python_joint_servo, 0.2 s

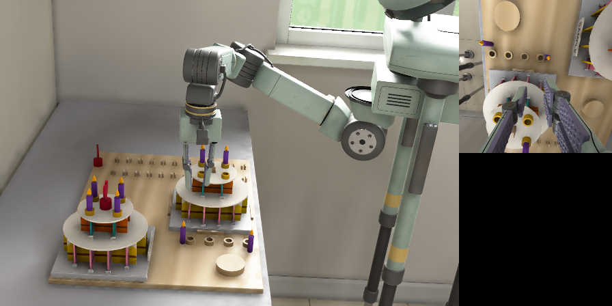R joints 6 111 -75 92 -67 103 -15, 581 345 952, -1 -1 -100, 96 28 -1, 26. Torso joints 545. Camera 336 1499 1570, 14 -89 -43, -98 -19 7
arm.servo_j([0.108, 1.944, -1.310, 1.611, -1.169, 1.805, -0.259])
arm.gripper.move(0.026)
torso.move(0.545)

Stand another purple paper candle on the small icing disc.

arm.servo_j([0.028, 1.912, -1.377, 1.552, -1.225, 1.760, -0.268])
